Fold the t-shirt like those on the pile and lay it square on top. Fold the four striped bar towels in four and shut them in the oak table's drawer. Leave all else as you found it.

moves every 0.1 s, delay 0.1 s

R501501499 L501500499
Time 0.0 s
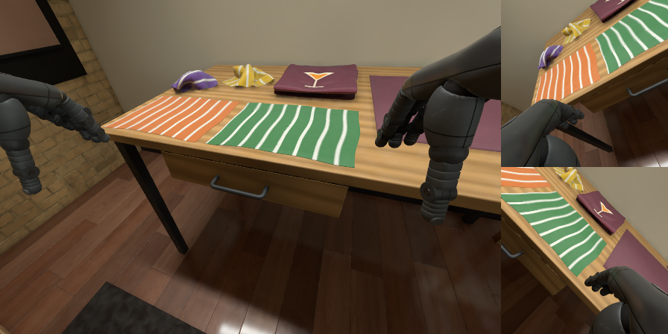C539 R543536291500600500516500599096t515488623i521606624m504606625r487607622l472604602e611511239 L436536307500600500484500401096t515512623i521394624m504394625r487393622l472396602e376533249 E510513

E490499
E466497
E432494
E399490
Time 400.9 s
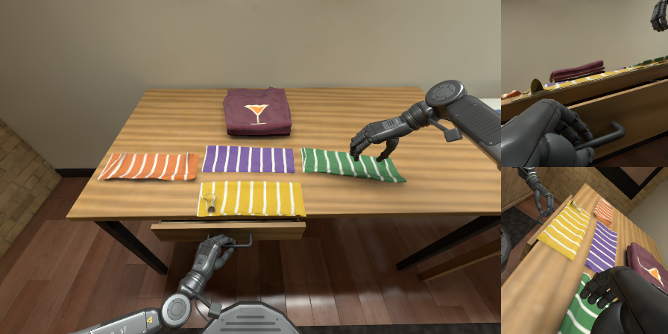C549 R595611358500600500401500512053t515513624i521581625m504581625r488581621l472584609e622563282 L488663307552570548500557418003t515458623i521438625m502444627r488448621l471444609e397615233 E500546

L499499477
L499499474
L498499472
L498499472
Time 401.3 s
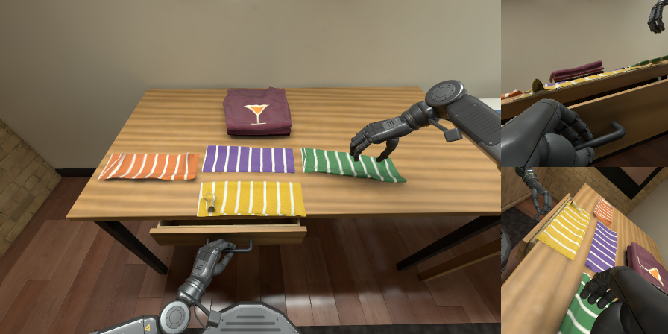C549 R595611358500600500401500512053t515513624i521581625m504581625r488581621l472584609e622563282 L488663302552570548500557418003t515458623i521438625m502444627r488448621l471444609e396614230 E500546

L498499472
L498499473
L498499472
L498499472
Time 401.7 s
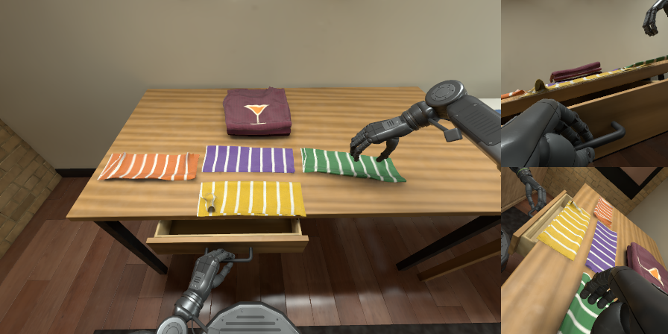C549 R595611358500600500401500512053t515513624i521581625m504581625r488581621l472584609e622563282 L488663295552570548500557418003t515458623i521437625m502444627r488448621l471444609e395613226 E500546

L498499472
L498499473
L498499472e495494491
L498499471
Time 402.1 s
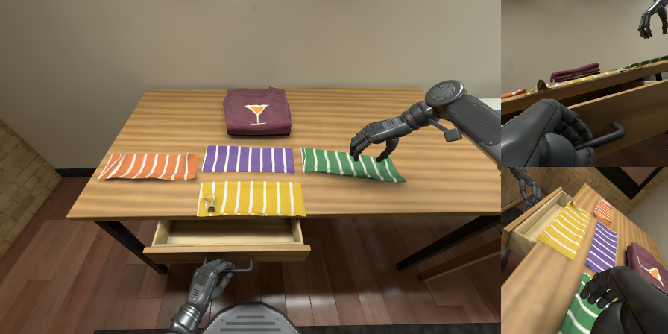C549 R595611358500600500401500512053t515513624i521581625m504581625r488581621l472584609e621563282 L488663287552570548500557418003t515458623i521437625m502444627r488448622l471444609e394613223 E500546

L498499471
L498499471
L497499472
L497499472
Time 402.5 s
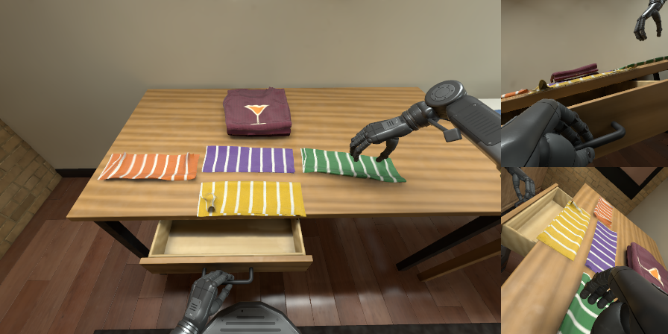C549 R595611358500600500401500512053t515513624i521581625m504581625r488581621l472584609e621563282 L488663280552570548500557418003t515458623i521437625m502444627r488448622l471444609e394612220 E500546

L497499472
L497499472
L497499471
L497499472
